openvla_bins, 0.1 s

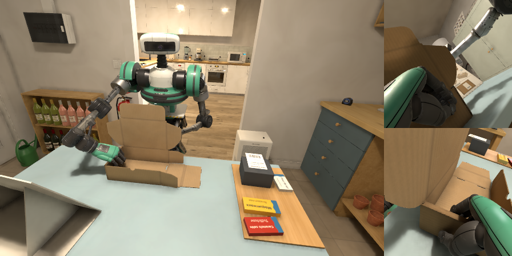R -350 154 838, 5 66 75, 100 0 -7, 3, tips 19 40 122, 24 58 126, 4 58 124, -12 58 120, -27 57 109. L -288 93 907, -71 67 -23, 40 65 65, 0, tips 15 -41 124, 21 -51 126, 5 -50 125, -13 -51 122, -27 -53 109. Base. Camera 1341, 4 -90 -43

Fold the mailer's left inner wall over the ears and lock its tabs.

128 128 128 128 128 128 0 128 128 128 128 128 128 128 128 128 128 128 128 128 128 128 128 128 128 128 128 128 0 128 128 128 128 128 128 128 128 128 128 128 128 128 128 128 128 128 128
